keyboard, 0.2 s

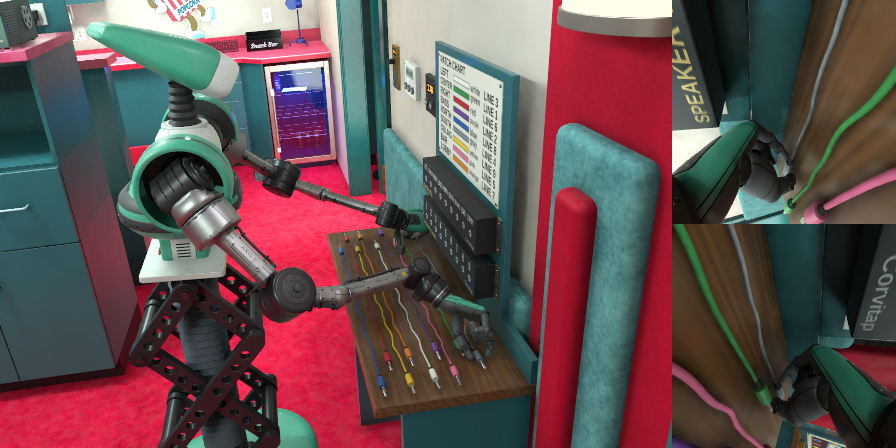R 251 826 1076, 10 70 -71, 99 0 13, 12, tips 14 28 124, 15 68 126, 7 43 74, -10 40 66, -21 39 59. L 181 826 1683, -8 70 71, -99 5 -15, 11, tips 13 -29 124, 15 -66 126, 6 -43 74, -10 -40 66, -22 -39 59. Base. Camera 1638, -3 41 91, 100 8 0

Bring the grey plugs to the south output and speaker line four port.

R> a1 x2 thumb 0 1 0 index -1 -3 -1 L> a1 thumb 1 0 1
